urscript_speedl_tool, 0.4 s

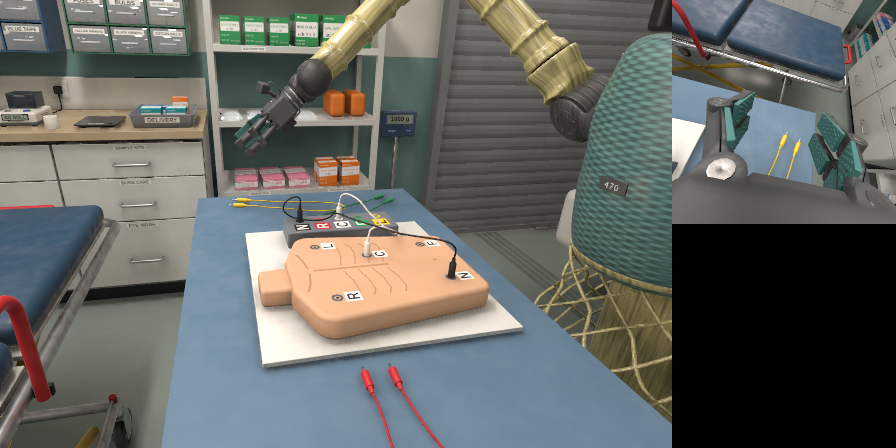R -217 252 1063, -72 67 -17, -22 2 98, 82. Base. Camera 435, 1 40 92, 100 -3 0

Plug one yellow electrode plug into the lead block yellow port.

speedl(in_tool([0.023, 0.050, 0.028, -0.28, 0.12, 0.25]), a=5)
rq_move(62)
set_base([0.000, 0.000, 0.000])
